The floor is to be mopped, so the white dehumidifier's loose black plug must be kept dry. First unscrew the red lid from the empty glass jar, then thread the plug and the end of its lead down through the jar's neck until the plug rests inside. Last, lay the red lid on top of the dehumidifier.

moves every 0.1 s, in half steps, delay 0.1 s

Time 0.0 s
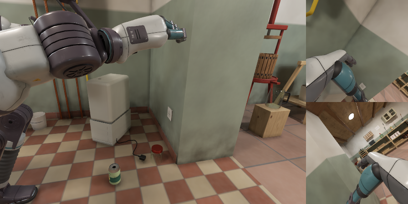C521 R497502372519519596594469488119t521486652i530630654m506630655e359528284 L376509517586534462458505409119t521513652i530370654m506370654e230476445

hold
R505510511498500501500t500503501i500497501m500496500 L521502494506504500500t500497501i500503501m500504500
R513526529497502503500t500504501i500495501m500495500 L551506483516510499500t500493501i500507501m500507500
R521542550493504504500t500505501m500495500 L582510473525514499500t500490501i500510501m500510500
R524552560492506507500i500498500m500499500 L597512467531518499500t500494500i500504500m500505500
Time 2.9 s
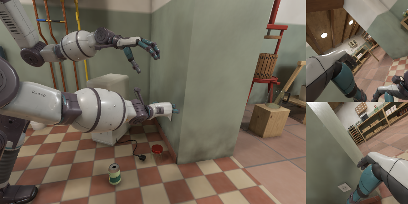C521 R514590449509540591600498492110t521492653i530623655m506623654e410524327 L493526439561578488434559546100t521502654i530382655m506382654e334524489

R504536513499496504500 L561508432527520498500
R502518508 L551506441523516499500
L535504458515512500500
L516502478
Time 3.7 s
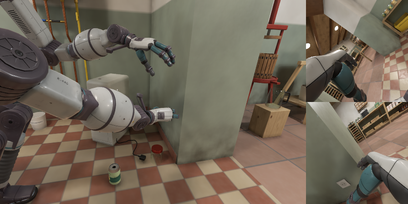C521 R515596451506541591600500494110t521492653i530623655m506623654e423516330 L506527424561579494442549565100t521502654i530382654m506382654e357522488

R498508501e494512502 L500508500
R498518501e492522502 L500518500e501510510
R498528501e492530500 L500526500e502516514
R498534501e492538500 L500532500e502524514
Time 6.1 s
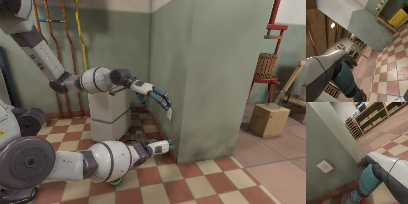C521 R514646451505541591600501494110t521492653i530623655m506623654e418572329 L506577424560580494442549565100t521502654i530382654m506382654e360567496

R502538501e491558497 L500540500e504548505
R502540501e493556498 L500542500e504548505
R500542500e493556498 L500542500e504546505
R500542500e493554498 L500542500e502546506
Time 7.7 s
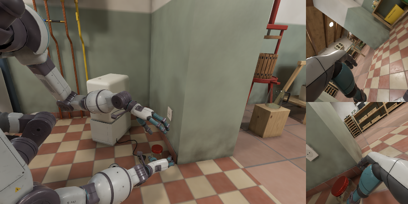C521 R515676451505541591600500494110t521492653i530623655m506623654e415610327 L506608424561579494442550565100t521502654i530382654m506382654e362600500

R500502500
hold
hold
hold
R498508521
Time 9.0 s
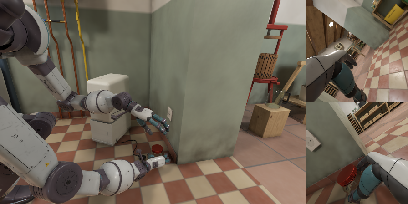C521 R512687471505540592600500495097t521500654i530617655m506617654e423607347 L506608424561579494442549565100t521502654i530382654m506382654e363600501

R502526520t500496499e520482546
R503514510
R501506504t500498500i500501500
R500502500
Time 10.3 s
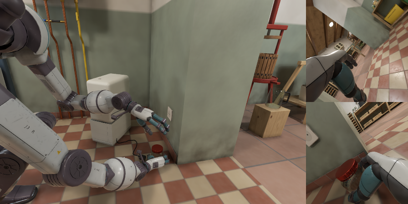C521 R513692475505540591600500494084t521504653i530609655m505609654e427603357 L506608425561579494442550565100t521502654i530382654m506382654e363600501

hold
Rt503547492i499469497m501482498
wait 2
R501476498 L522492477503502503500
R504452493 L548486450506506507500
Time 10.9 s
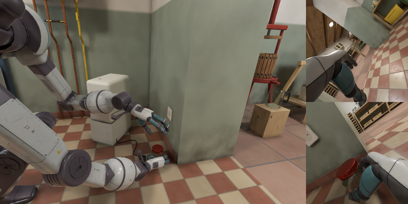C521 R513692475505540591600500494081t522507653i530608655m506609654e427604357 L506608425561579494442550565100t521502654i530382654m506382654e363600501

R515430475501500498500 L567478430507508508500
R524420455500500494500 L574474426507510510500
R539428428499500490500 L578472420507510510500
R545442415500498487500 L578474418507510510500
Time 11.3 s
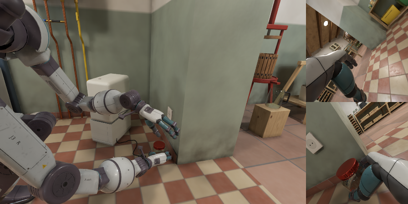C521 R516680470506541591600498494081t521508653i530608655m506609654e420609346 L518605412556582495443543570100t521502654i530382654m506382654e382600493

R551452407502498485500 L576476419508510512500
R551456405500498487500 L576474421507510510500
R553454405500498487500 L573474424507510510500
R553456407500498487500 L567478430507510508500
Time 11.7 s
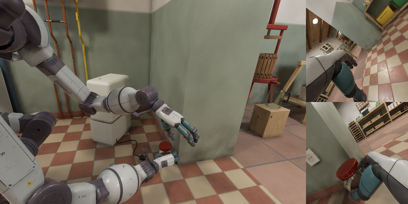C521 R526669451509541591599489495081t521508653i530608655m506609654e423607328 L534600396549587496445534576100t521502654i530382654m506382654e408595482

R553456407500498487500 L557480441504508507500
R551454407500498487500 L544484453506512507500
R553454405500498487500 L525490472521540502500
R551456405498498488500 L510496491535572498500e582410536
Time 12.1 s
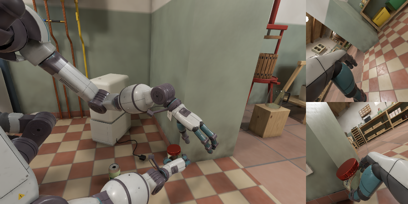C521 R537660432512541591598480496081t521508653i530608655m506609654e432600310 L546596383543590497449527582100t521502654i530382654m506382654e425587472

R553454407498498488500 L501498504541592498500e585400531
R551454407500498487500 L499498502544596499500
R553452407500498487500 L501498502544596499500
R551454407498498488500 L501498502544596499500
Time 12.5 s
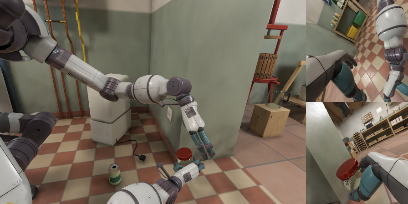C521 R548650412515540590596471497081t521508653i530608655m506609654e441590295 L547596382544590498503500600100t521502654i530382654m506382654e442568476

R550454410498498488500 L498498501544596499500
R547458413498498488500 L498498499546594501500
R543462422499498490500 L500500500548594500500
R538466432500498492500 L500498500548594498500
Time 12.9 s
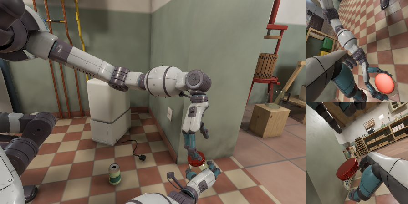C521 R558641394518539590593462498081t521507653i530608655m506609654e447579284 L547596382544590497564471571100t521502654i530382654m506382654e457551467

R530472447500498492500 L498498501546592499500
R525478457e516472483 L498500499546590499500e537422437
R514486477e510482491 L499500498548590498500e534416446
R505494490e505492494 L500500500545586497500
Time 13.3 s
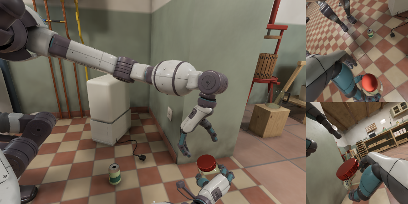C521 R565635382519539590590457499081t521507653i530608655m506609654e451572279 L547596382544590496590456505100t521502654i530382654m506382654e466535453

R499498498499500498500 L500500500531560499500
L498502501515526500500
hold
R500498500 L498500501
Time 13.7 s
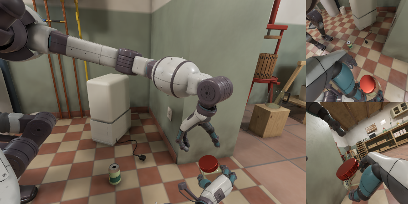C521 R566635380519539590590456500081t521507653i530608655m506609654e452571279 L548596382543590497581459458100t521502654i530382654m506382654e470526447

L500502500i500502500m500501500
L508522500
L518546499t500493501i500505501m500503500
L527564498t500499500i500501500m500501500
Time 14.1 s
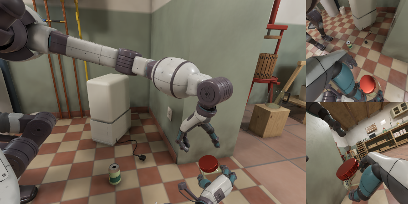C521 R566634380519539590590456500081t521507653i530608655m506609654e452571279 L548597382544590497581459458099t521502654i530383654m506382654e469527446

L531570499t500497500i500503500m500502500
L531566499t500504499i500498500m499500500e495516449
L527560498t500501499i500498500m499500500
L523548499m500499500
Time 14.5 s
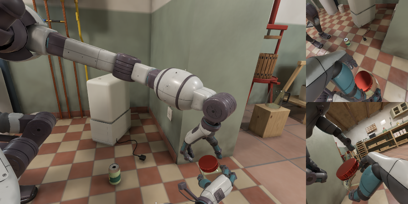C521 R566634381519539590590456500081t521507653i530608655m506609654e451571279 L554611382543590497582460458094t521499654i530386655m506384654e468532436

L516538499m501500500
L510522499
hold
hold
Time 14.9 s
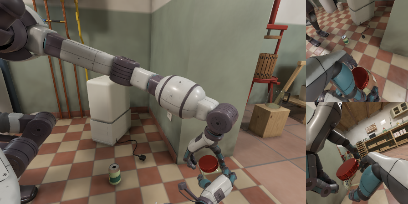C521 R566635380519539590590456500081t521507653i530608655m506609654e452571279 L558619382543590497581460458096t521500653i530384655m506384654e467534428

L500500500t500497500m500501500
Lt500494500i500504500m500505500
Lt500491500i500507500m500508500
Lt500490500i500510500m500510500
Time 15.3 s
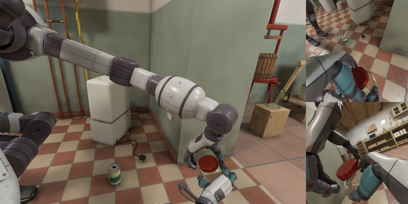C521 R566634380519539590590456500081t521507653i530608655m506609654e452571279 L558619382544590497581459458092t522497653i530385655m506385654e467534428

Lt500489500i500510500m500510500
Lt500501500i500511500m500505500
Lt500502500i500504500m500505500
Lt500495500i500501500m500501500
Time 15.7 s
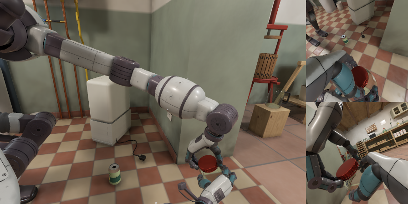C521 R566635380519539590590456500081t521507653i530608655m506609654e451571279 L558619382544590497581459458073t522490653i530396655m506397654e467534428

Lt501475499i500510499m500506499
Lt502459494i500522497m500511498
Lt503454490i500529495m500514497
Lm500513497
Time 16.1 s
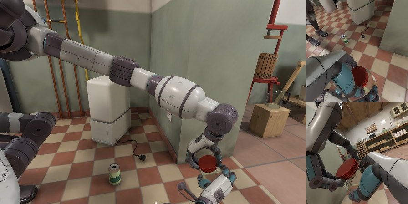C521 R566635381519539590590456499081t521507653i530608655m506609654e451571279 L558619382544590497581459458068t521487653i530397655m506400654e467534428

Lt503457491m500514497
Lt503464494i499525497m500512498
Lt502469495i499521497m500510498
Lt502474497i499517498m500508499
L500500500496492501500t502478498i499515499m500507499
L500500500492480502500t501483498i500512499m500505499
L498500501488474502500t502479498i500514499m500506499
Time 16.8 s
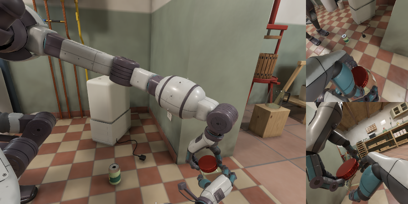C521 R566635380519539590590456500081t520507653i530608655m506609654e451571279 L558619382544590497583459462069t520488653i530397655m506400654e467534428

L498500501486470502500t506472497i499518498m500509498
L501498502484466501500t509467496i498520498m500511498
Rt507548492m500482497 L500498500482464501500t512467496
L500498500478458503500t516468496
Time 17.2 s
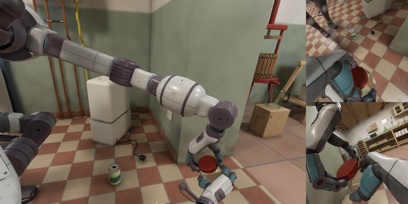C521 R566634380517539590590456501081t518507653i530608655m506609655e452570278 L558619382544590498588457483068t511487652i532399655m506399655e467536430

L501500502476450503500t518469497e498504540
L500500500465430502500t520471497i495518497m501509498e501502573
Rt510547492m500481497 L501498502455408503500t521474498i495516498m500507499e494514606
R502498501504510499500 L501498504447396504500t520474498
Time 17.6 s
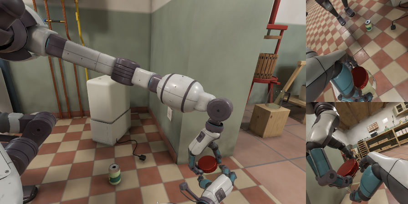C521 R565635380516540590590457503081t518507653i530608655m506609655e453569278 L558619381544590498587458526068t516488653i532398655m505401654e467536438

R502498499 L499502504447396504500t510471497i497518498e462562631
L497504505447398504500t504470496m502503500
L495502504449398503500
R503496497 L495502504452406502500t503471496e437568603
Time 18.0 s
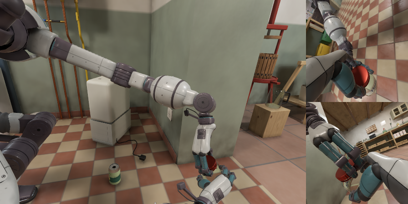C521 R565635381520539590590455499081t520505653i530606655m506607654e451572279 L559619381543590499543480588068t525488653i529397655m504404654e461546462

L494502502456418501500
Rt508550492i499472496m500485497 L494504502460426499500
L492504500465430500500t504473497m502504499
L493504498467434502500
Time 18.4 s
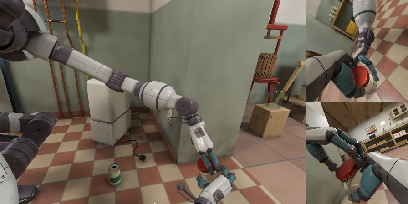C521 R565635380520538590590455499081t521505653i530605655m506607654e451572279 L559619382543590498486509599068t523487653i529396655m504402654e449558478

L493504496469438501500
L492504494468438499500t504472497i499520498m502506499
L494504493468434499500t505472496
L494502493468432499500
